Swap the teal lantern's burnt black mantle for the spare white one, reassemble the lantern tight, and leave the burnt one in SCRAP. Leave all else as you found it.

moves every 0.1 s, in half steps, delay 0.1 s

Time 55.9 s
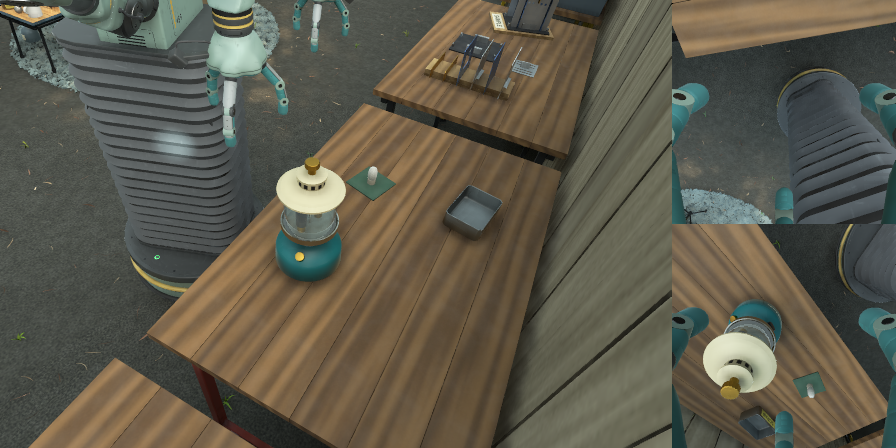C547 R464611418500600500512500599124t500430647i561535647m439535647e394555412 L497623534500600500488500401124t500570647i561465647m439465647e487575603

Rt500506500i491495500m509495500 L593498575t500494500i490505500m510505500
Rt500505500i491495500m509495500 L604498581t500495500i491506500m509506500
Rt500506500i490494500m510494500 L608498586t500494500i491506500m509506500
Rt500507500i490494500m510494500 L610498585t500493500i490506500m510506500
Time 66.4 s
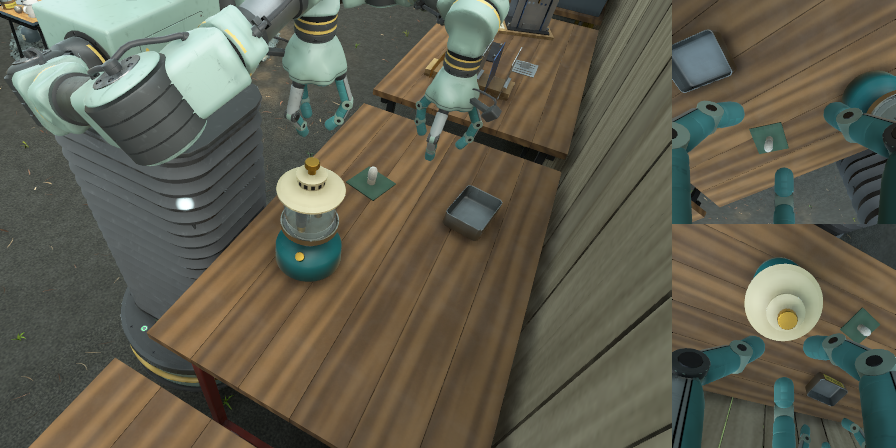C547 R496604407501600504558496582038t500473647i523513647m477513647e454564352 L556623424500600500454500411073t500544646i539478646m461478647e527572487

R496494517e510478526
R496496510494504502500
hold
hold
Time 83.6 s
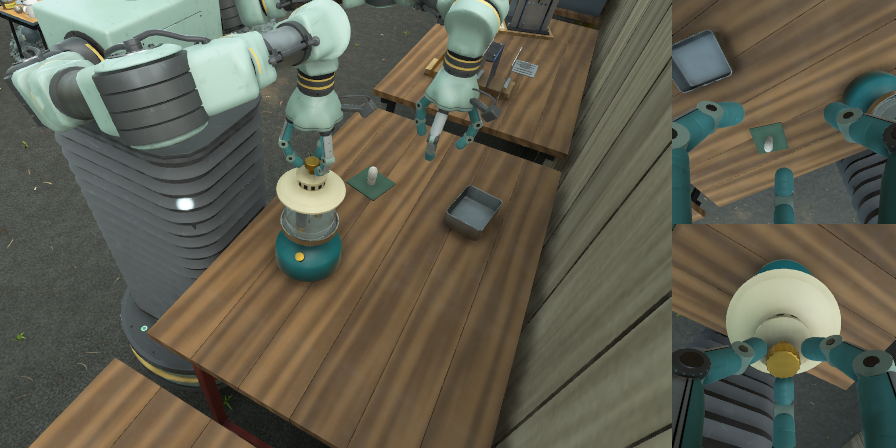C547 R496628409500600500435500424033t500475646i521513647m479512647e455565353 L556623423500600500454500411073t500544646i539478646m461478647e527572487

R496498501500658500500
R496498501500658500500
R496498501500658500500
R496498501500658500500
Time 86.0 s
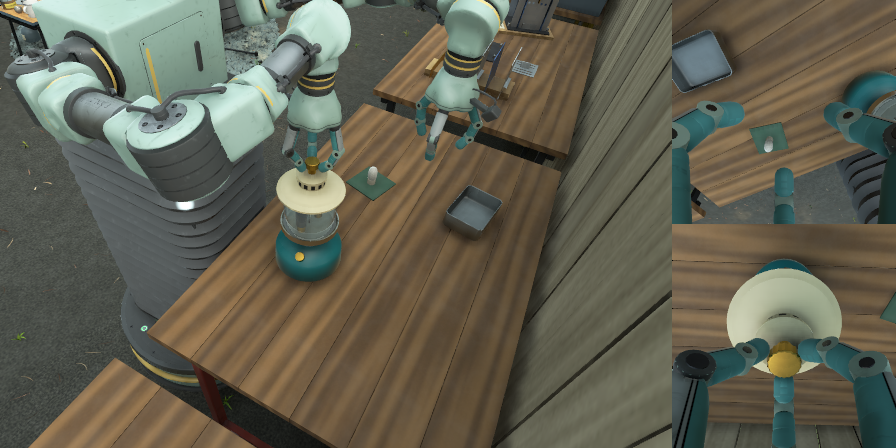C547 R496628409500600500583500556026t500478647i518511647m482510647e459579351 L556623424500600500454500411073t500544646i539478646m461478647e527572487

R496498501499444498500t500506500i499500500m501499500
R496498501500410500500t500504498i495497497m506497497
R498498501500378500500t500508495i489493494m513494493
R498498501500356500500t500511494i485490492m518492491
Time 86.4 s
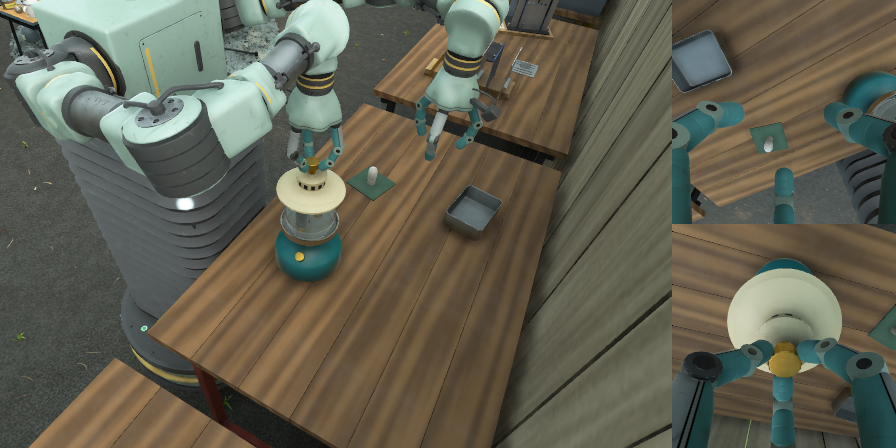C547 R496628409500600500563500577023t500481647i517511647m482509647e458577351 L556623423500600500454500411073t500544646i539478646m461478647e527572487

R498498501500346500500t500508496i489492494m515494493
R496496501500340500500
R496496501500338500500
R496496501500338500500
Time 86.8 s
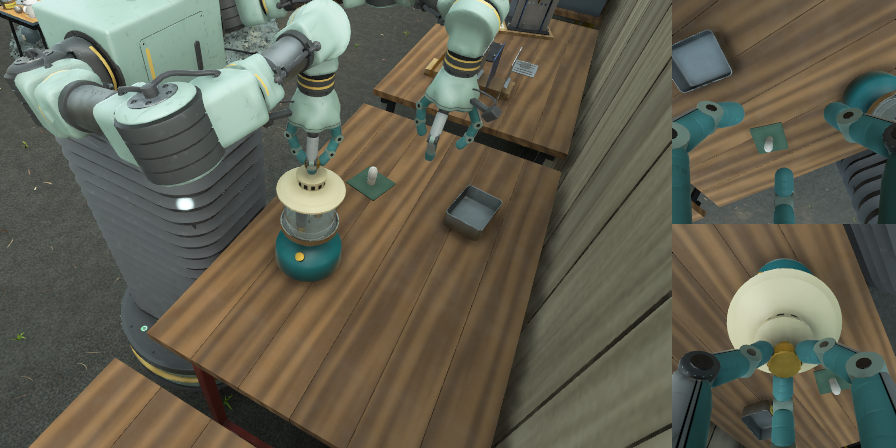C547 R496628409500600500491500600022t500481646i517510646m483509647e457573351 L556623424500600500454500411073t500544646i539478646m461478647e527572487

R496496501500338500500t500510495i487492493m516494492
R496496501499338498500t500511495i486491492m517493491
R496496500499338498500t500512495i485491492m518493491
R496496500499336498500t500512494i484491491m519493490
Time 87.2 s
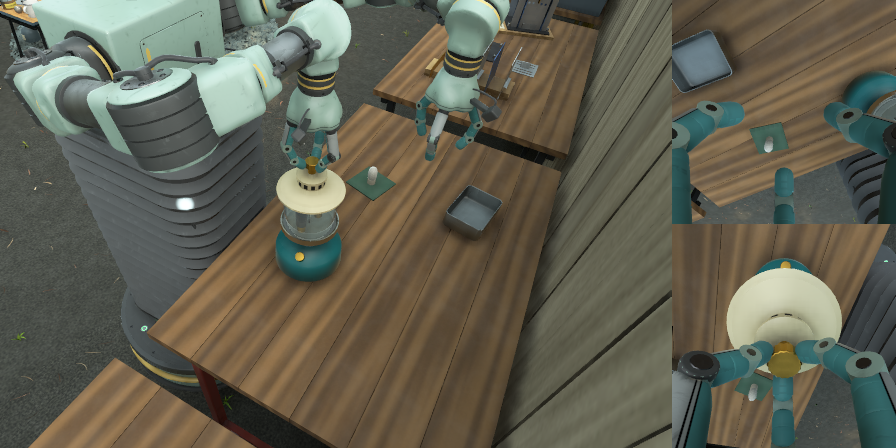C547 R496628409500600500415500552021t500481646i517510646m484508647e456568352 L556623424500600500454500411073t500544646i539478646m461478647e527572487

R496496500498336501500
R496496500498338501500
R497496499498338501500
R497496499500338500500
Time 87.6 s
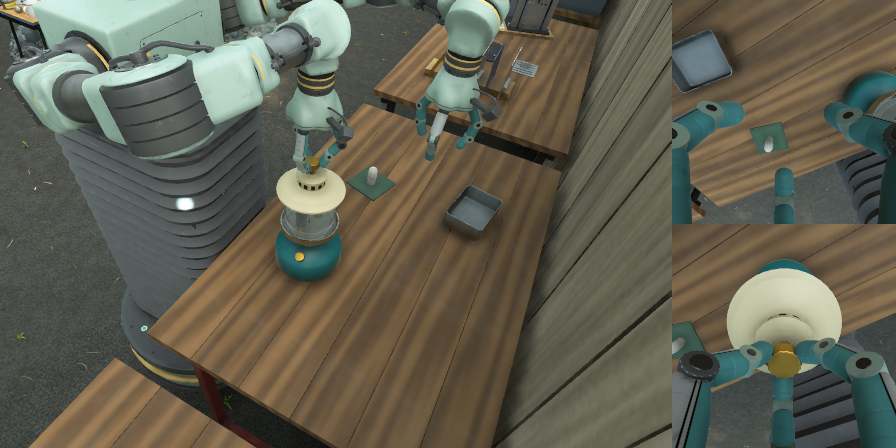C547 R496628409500600500404500472021t500481646i516510646m484508647e455565352 L556623424500600500454500411073t500544646i539478646m461478647e527572487

R497496499500338500500
R497496499500338500500
R497496499500338500500
R497496499500338500500
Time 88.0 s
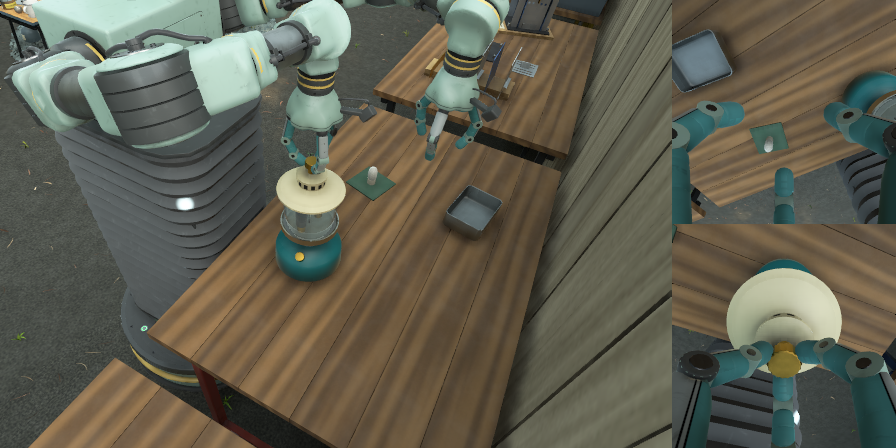C547 R496628409500600500455500410021t500482646i516510646m484508647e454563353 L556623424500600500454500411073t500544646i539478646m461478647e527572487

R497496499500338500500
R497496499500336500500
R497496499500336500500
R497496499500336500500
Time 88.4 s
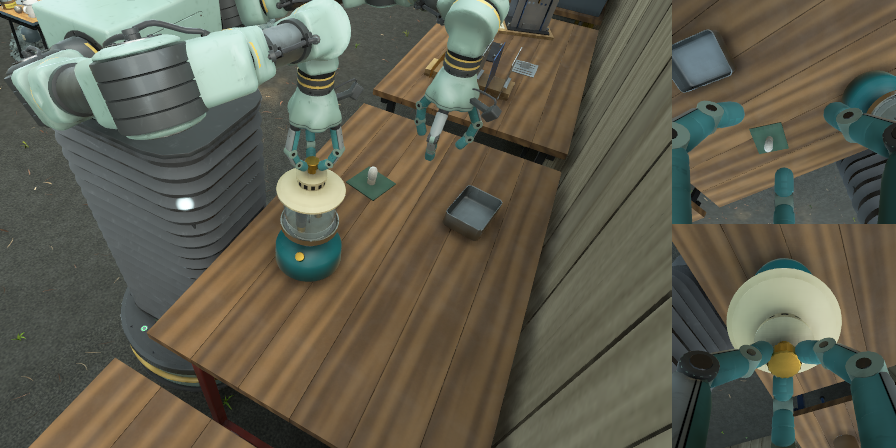C547 R496628409500600500536500407021t500481646i516510646m484508647e454561354 L556623424500600500454500411073t500544646i539478646m461478647e527572487

R498496501500338500500
R498496501500338500500
R498496501500338500500
R498496501500344500500
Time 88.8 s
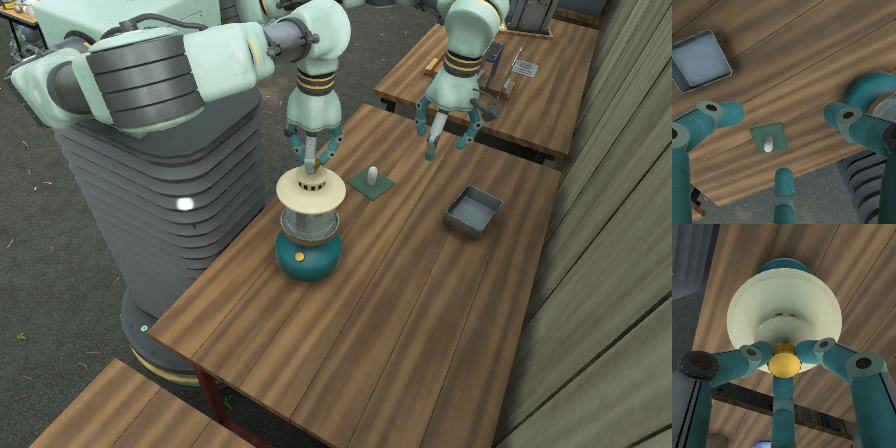C547 R496628409500600500589500454021t500482646i516510646m484508647e453560354 L556623423500600500454500411073t500544646i539478646m461478647e527572487

R498496501500384500500i484491492m519494490
R498496501500428500500
hold
hold
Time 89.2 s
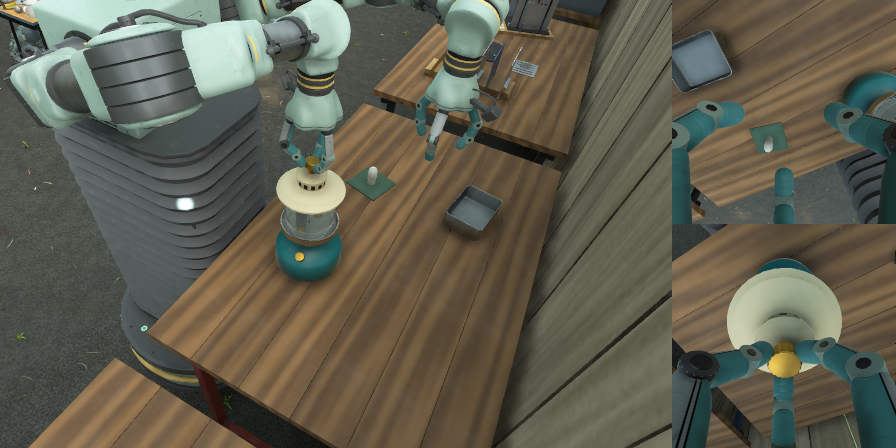C547 R496628409500600500599500511021t500482646i517510646m484509647e453559355 L556623423500600500454500411073t500544646i539478646m461478647e527572487

hold
hold
R498496501500502500500t500509496i488493494m515495493
R498496501500508500500t500503499i496498498m505498498
R496496501500524500500t500499500i501500500m499500500
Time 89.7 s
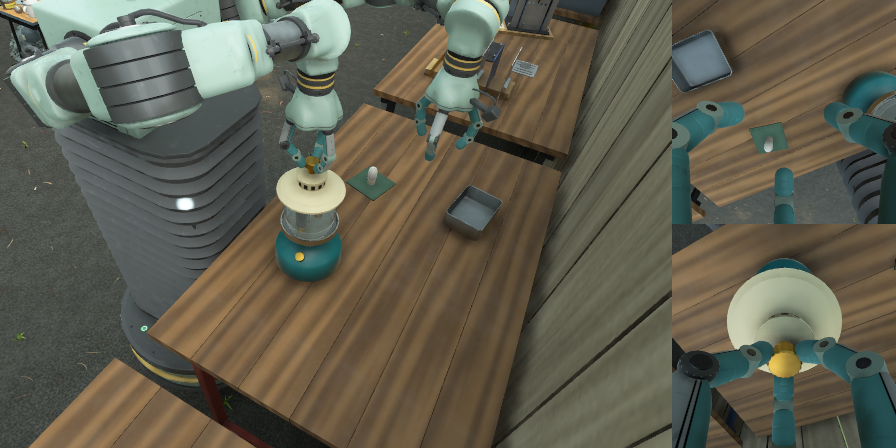C547 R496628409500600500599500514022t500481646i517510646m484509647e453559355 L556623423500600500454500411073t500544646i539478646m461478647e527572487

R496498501500548500500t500498500i502501500m498501500
R496498501500582500500t500497500i502502500m497502500
R496498501500616500500t500497500i503502500m497502500
R496498501500638500500i502502500
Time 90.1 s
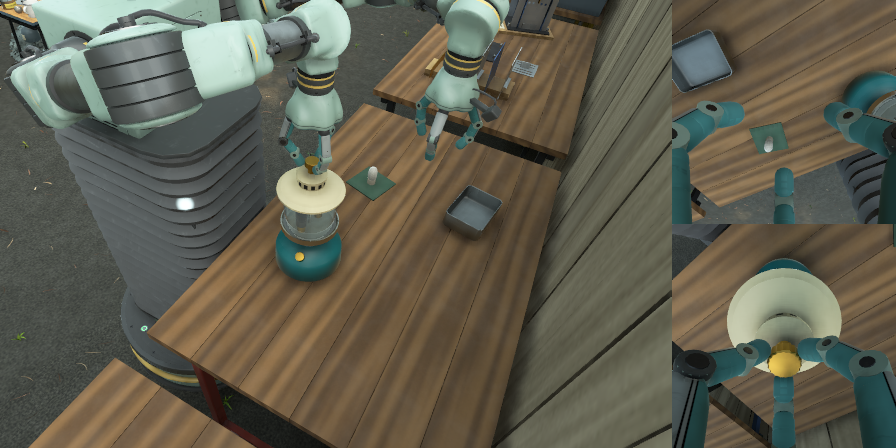C547 R496628409500600500599500489028t500478646i520511647m481511647e453559354 L556623424500600500454500411073t500544646i539478646m461478647e527572487

R498498501500650500500t500498500m498502500
R498498501500656500500
R498498501499658498500t500499500
R498498501499658498500t500499500
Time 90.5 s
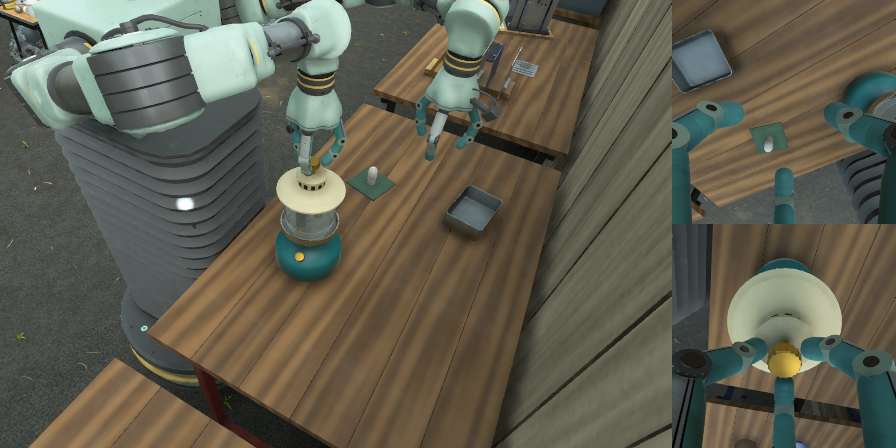C547 R496628409500600500557500418033t500476646i521512647m479513647e454560354 L556623424500600500454500411073t500544646i539478646m461478647e527572487

R496498501499658498500
R496498501502658499500
R496498501502658499500
R498498501502658499500
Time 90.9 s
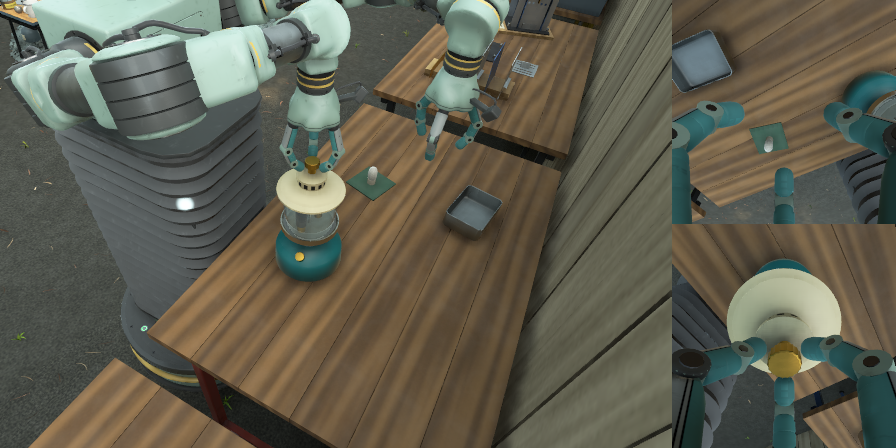C547 R496628409500600500490500401034t500475646i521512647m479513647e454561354 L556623424500600500454500411073t500544646i539478646m461478647e527572487

R498498501500656500500e509522494
R498498501500656500500
R496498501500658500500
R498498501500658500500
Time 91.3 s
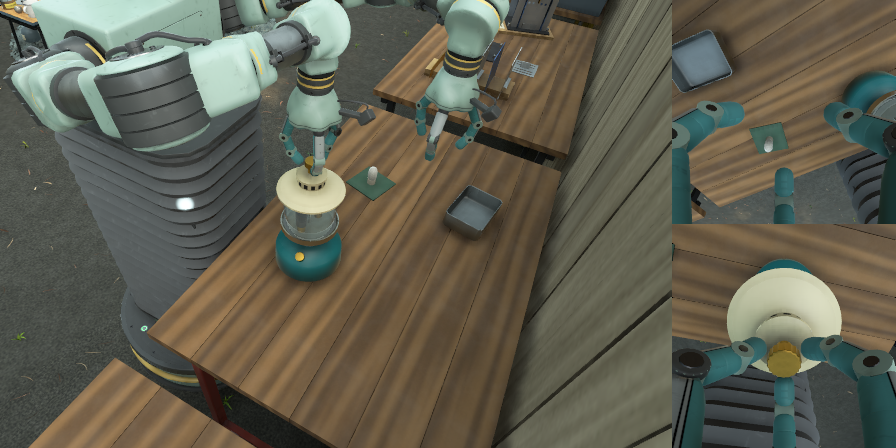C547 R496628409500600500421500438034t500475646i521512647m479513647e455564353 L556623423500600500454500411073t500544646i539478646m461478647e527572487

R496498501500658500500
R498496501500658500500
R498498501500658500500
R497498499500658500500
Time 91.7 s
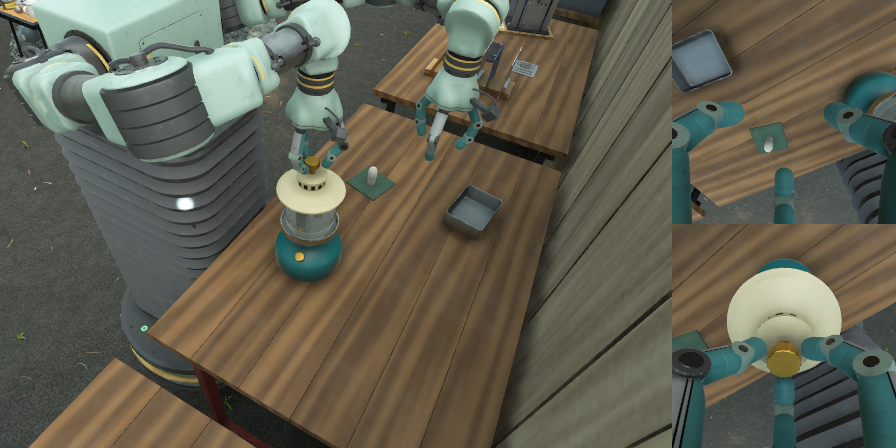C547 R496628409500600500401500514034t500475646i521512647m479513647e455566352 L556623423500600500454500411073t500544646i539478646m461478647e527572487

R498498501500658500500
R496498501500658500500
R496498501500658500500
R496498501500658500500
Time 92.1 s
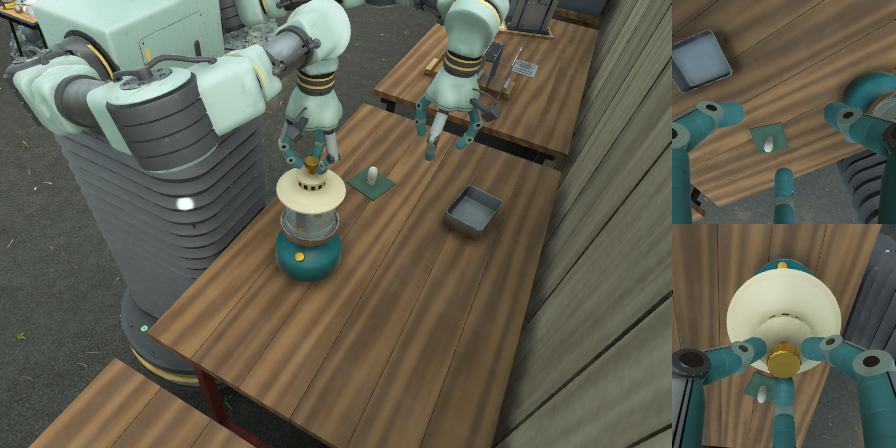C547 R496628409500600500442500581034t500475646i521512647m479513647e456569351 L556623423500600500454500411073t500544646i539478646m461478647e527572487

R498498501500658500500
R498498501500658500500
R498498501500658500500
R498498501500656500500
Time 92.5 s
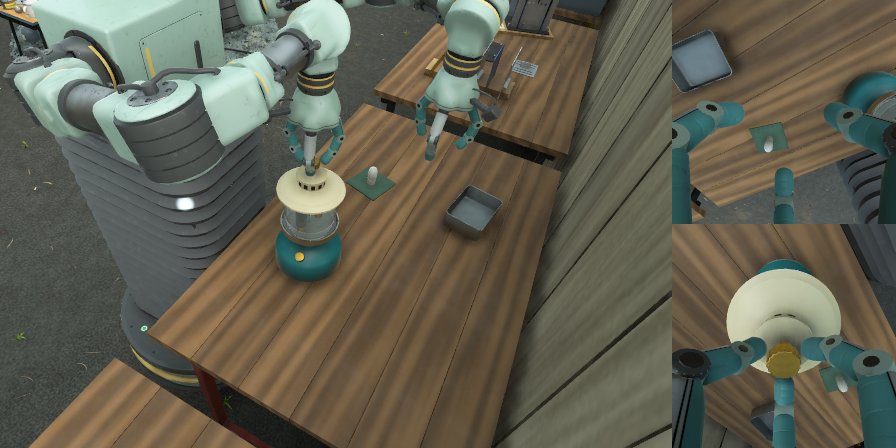C547 R496628409500600500528500596034t500475646i521512647m479513647e458574351 L556623424500600500454500411073t500544646i539478646m461478647e527572487

R498498501500650500500e509538496
R496496501500612500500
R496498501500570500500
hold
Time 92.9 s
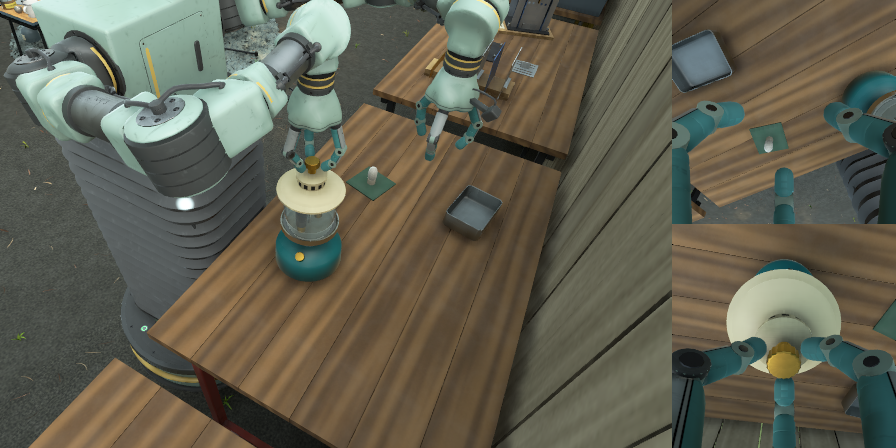C547 R496628409500600500581500559034t500475646i521512647m479513647e459578351 L556623423500600500454500411073t500544646i539478646m461478647e527572487

hold
hold
hold
R497498499499498498500t500504500i497498500m504497500
R497498499499494498500t500505500i496498500m505497500
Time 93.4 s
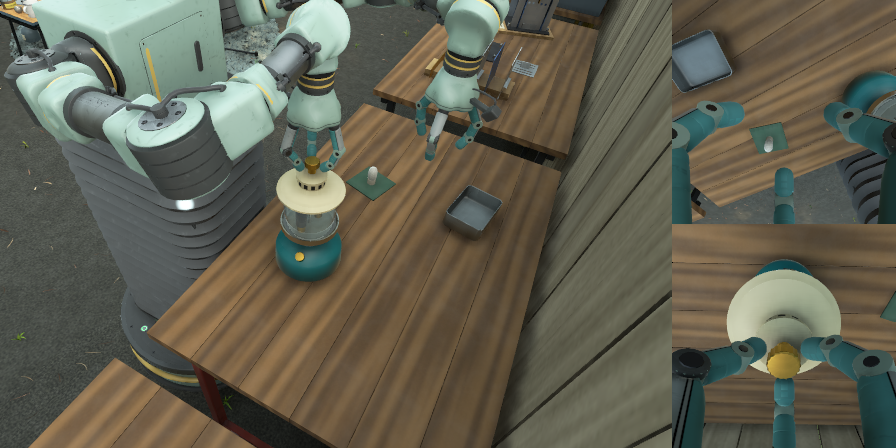C547 R496628409500600500584500555034t500475646i521512647m479513647e459578351 L556623424500600500454500411073t500544646i539478646m461478647e527572487

R497496499500486500500t500505500i496498500m505497500
R498496501500474500500t500505500i496497500m505497499
R498496501500442500500t500505500i496497500m501499499
R498498501500410500500t500502499i496498498m505497498
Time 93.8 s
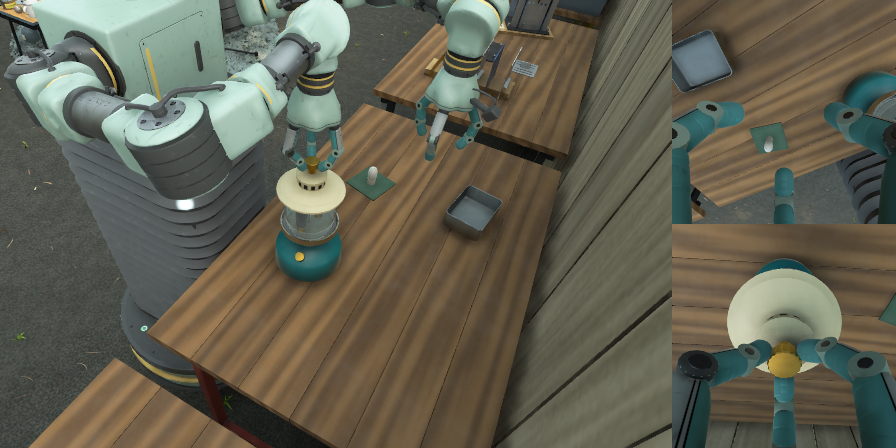C547 R496628409500600500581500559025t500480647i518511647m482510647e459578351 L556623423500600500454500411073t500544646i539478646m461478647e527572487

R498498501500378500500t500507496i491494494m512494494
R498498501500358500500t500509495i489493493m515493493
R498496501500346500500
R498496501500340500500i490494495m513494494
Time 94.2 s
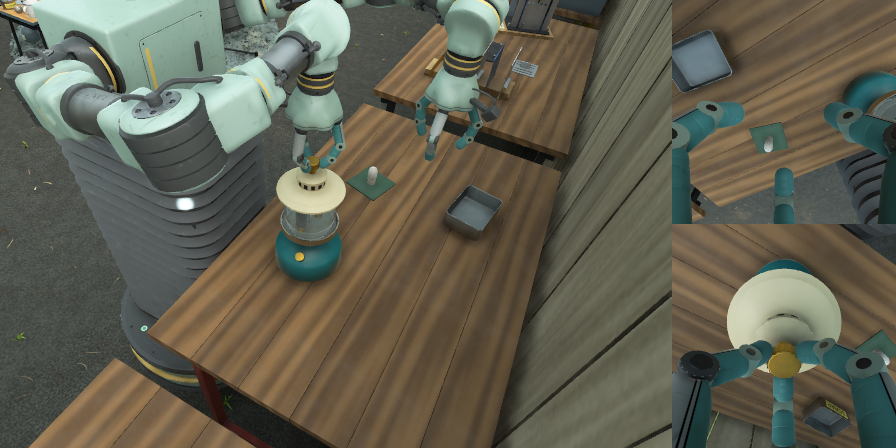C547 R496628409500600500531500595022t500481646i516510646m483509647e458574351 L556623424500600500454500411073t500544646i539478646m461478647e527572487

R496496501500338500500
R496496501500338500500t500510496i488493494m514493493
R496496501500338500500t500509496i489493494
R496496501500338500500t500510495i487492493m515492492
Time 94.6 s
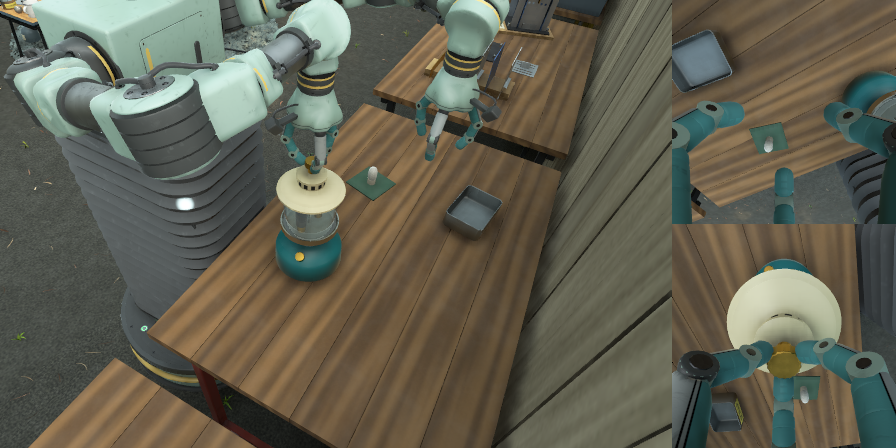C547 R496628409500600500452500588022t500481646i516510646m483509647e456570351 L556623423500600500454500411073t500544646i539478646m461478647e527572487

R496496501500338500500t500509496i489493495m514493494
R496496501499336498500
R496496501499336498500t500511495i487493493m515493492
R496496501499336498500t500512494i486492492m517492491
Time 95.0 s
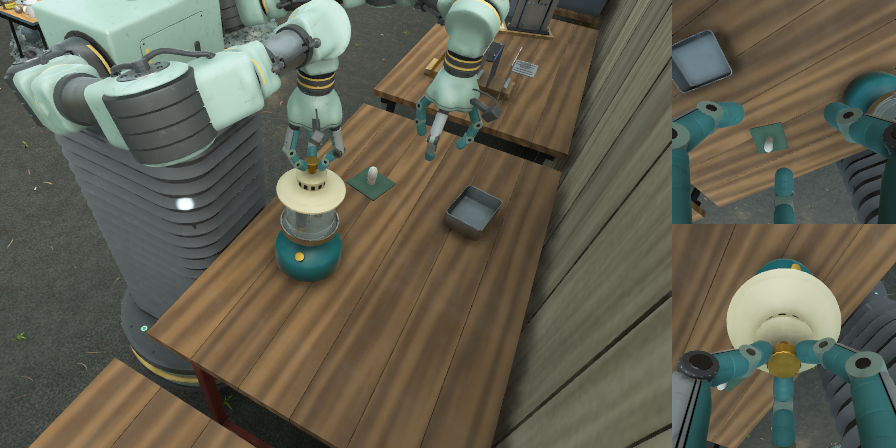C547 R496628409500600500406500534022t500481646i516509646m483509647e456567352 L556623423500600500454500411073t500544646i539478646m461478647e527572487

R496496501500338500500t500513494i485491492
R496496501498338501500
R498496501498338501500i485492492
R496496501500338500500
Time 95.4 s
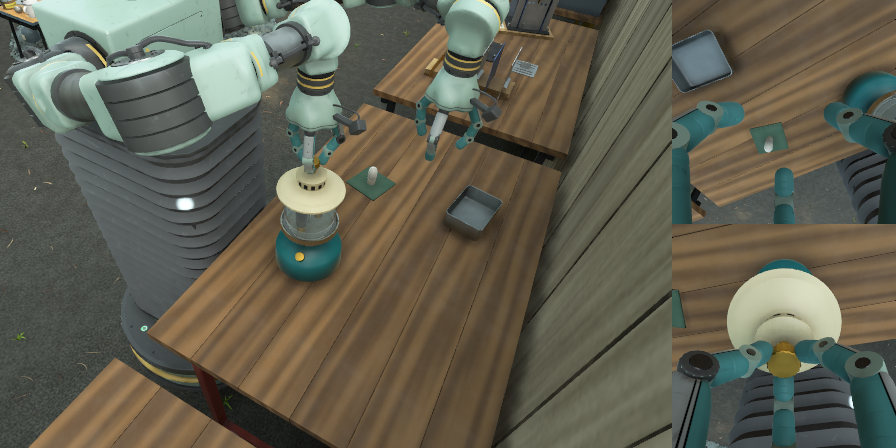C547 R496628409500600500412500453021t500481646i516509646m484509647e455564353 L556623423500600500454500411073t500544646i539478646m461478647e527572487

R496496501500338500500
R496496501500338500500
R496496500500338500500
R498496501500336500500
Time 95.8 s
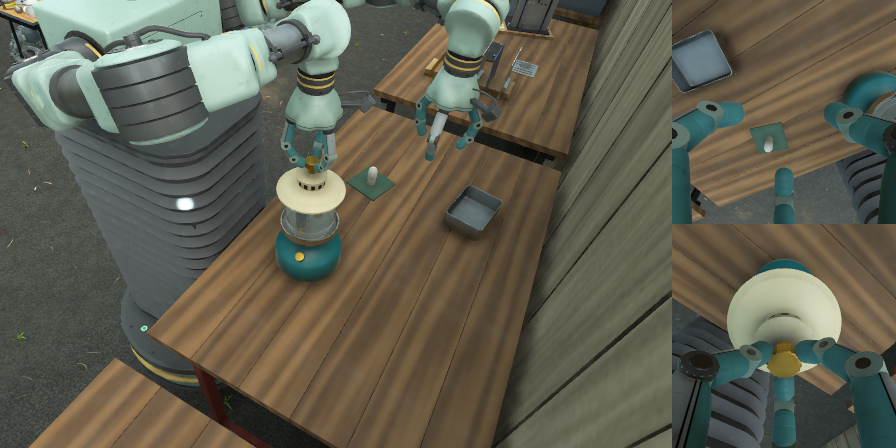C547 R496628409500600500485500401021t500482646i516509646m484509647e454562354 L556623423500600500454500411073t500544646i539478646m461478647e527572487

R496496501500336500500
R498496501500336500500
R498496501500338500500
R498496501500338500500
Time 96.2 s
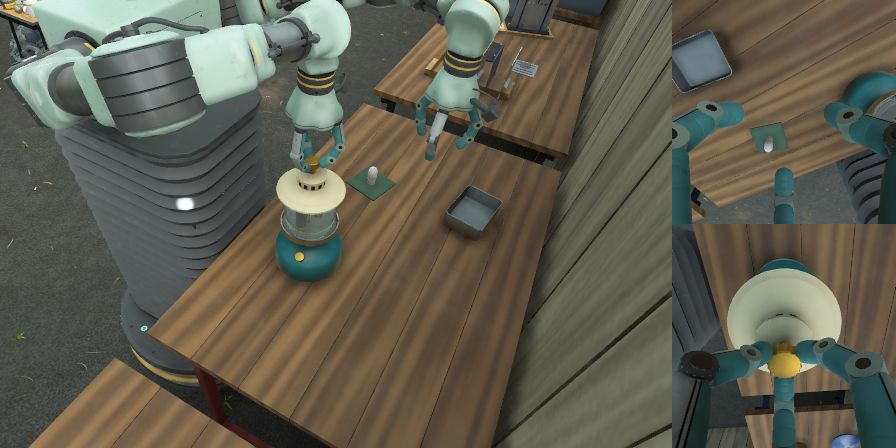C547 R496628409500600500563500422021t500482646i516509646m484509647e453560354 L556623423500600500454500411073t500544646i539478646m461478647e527572487

R498496501500338500500
R498496501500346500500t500510495i487493493m515492492
R498496501500384500500t500511494i486492492m516491491
R498496501500428500500t500510495i487493493m515492492
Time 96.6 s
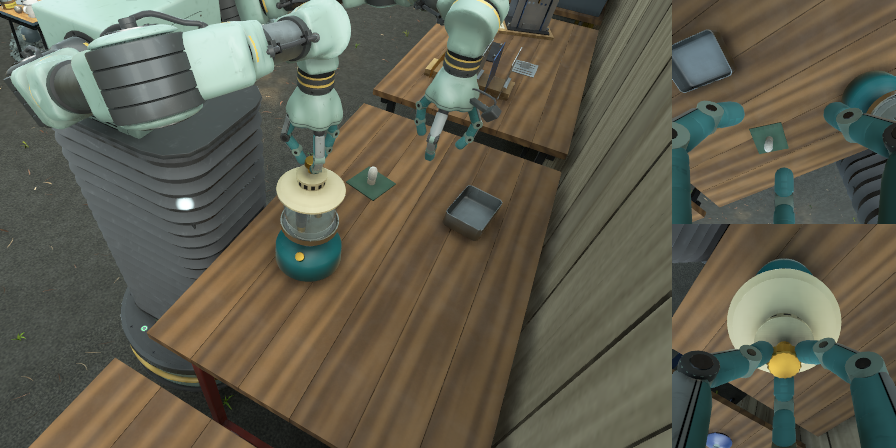C547 R496628409500600500600500492021t500481646i516509646m484509647e453559355 L556623423500600500454500411073t500544646i539478646m461478647e527572487

Rt500509496i490494495m512494494
hold
hold
hold
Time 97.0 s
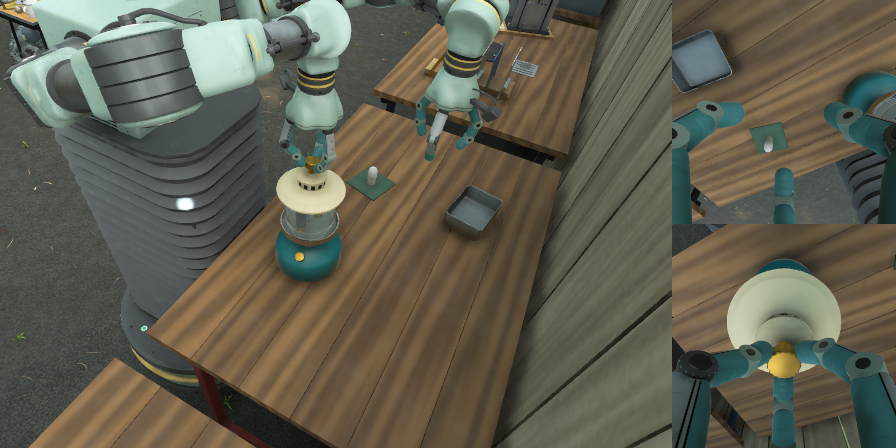C547 R496628409500600500599500514022t500481646i516509646m483509647e453559355 L556623423500600500454500411073t500544646i539478646m461478647e527572487

R496496501500502500500t500507498i492495497m510496496
R496496500500508500500t500502499i497498499m503499499
R496498500500524500500t500499500i501500500m499500500
R497498499500546500500t500498500i502501500m498501500
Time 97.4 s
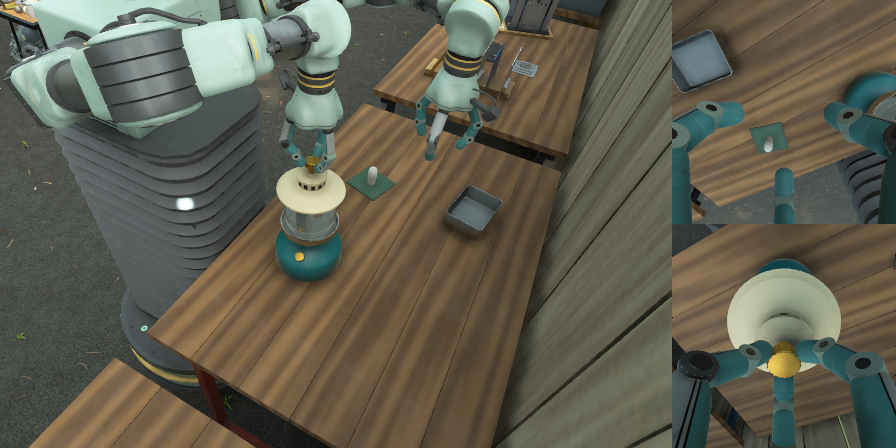C547 R496627409500600500599500511024t500480646i517510647m482510647e453558355 L556623423500600500454500411073t500544646i539478646m461478647e527572487

R497498499500580500500t500497500i502502500m497501500
R497498499500610500500t500496500i502502500m497501500
R497498499499632498500t500498500
R498498501499644498500t500499500i502501500m498502500
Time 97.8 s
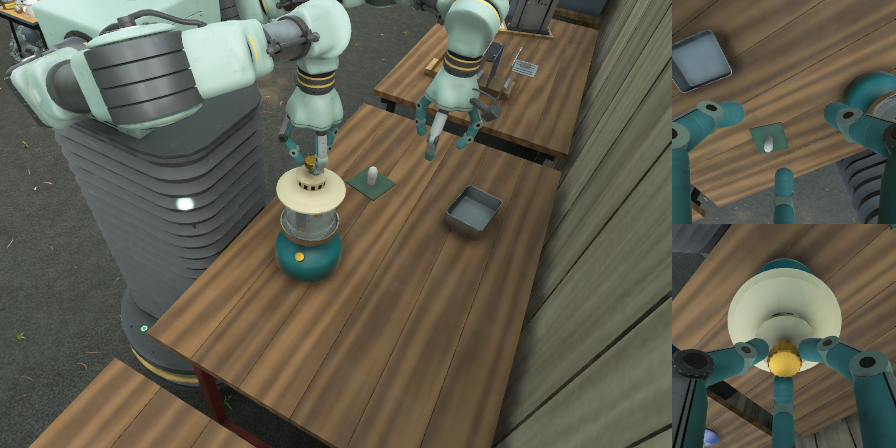C547 R496627409500600500596500474030t500477646i520511647m480511647e453559354 L556623424500600500454500411073t500544646i539478646m461478647e527572487

R498498501500648500500t500499500
R496498501502648499500m499501499
R496498501502648499500
R498498501501650497500
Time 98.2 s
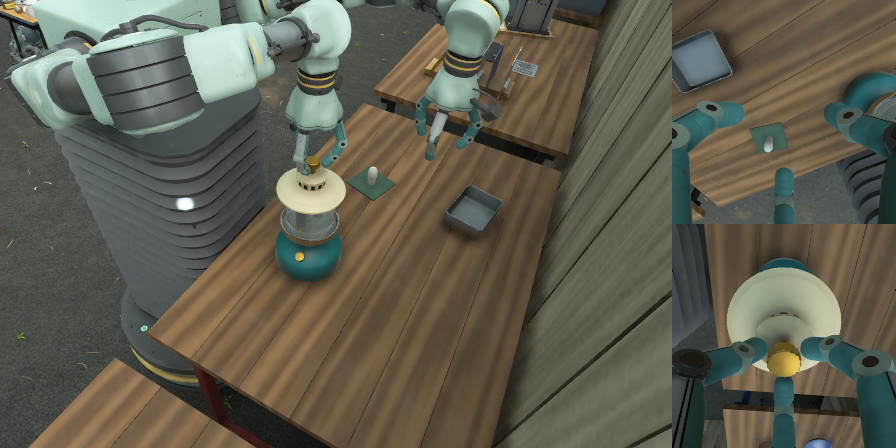C547 R496628409500600500553500415033t500476646i521512647m478512647e453560354 L556623424500600500454500411073t500544646i539478646m461478647e527572487

R498498501500650500500
R498498501500650500500
R496498501500650500500
R496498501500650500500
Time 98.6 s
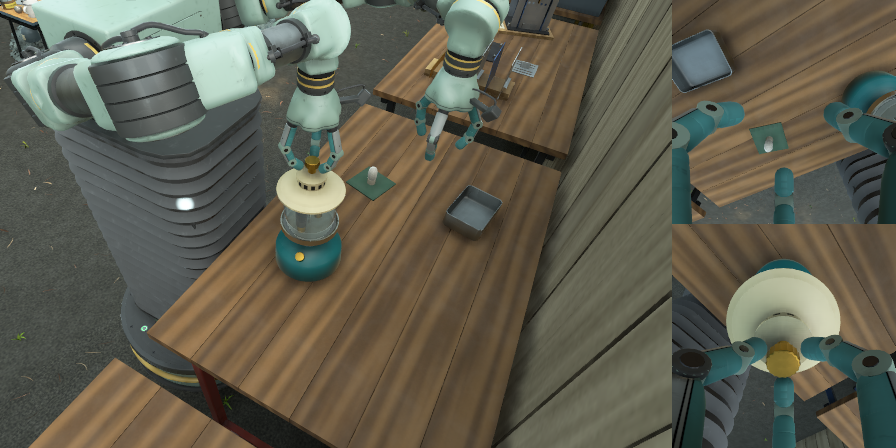C547 R496628409500600500470500405034t500475646i521512647m478513646e454562353 L556623423500600500454500411073t500544646i539478646m461478647e527572487

R498498501500650500500
R497498499500648500500
R497498499500648500500
R498498501500648500500
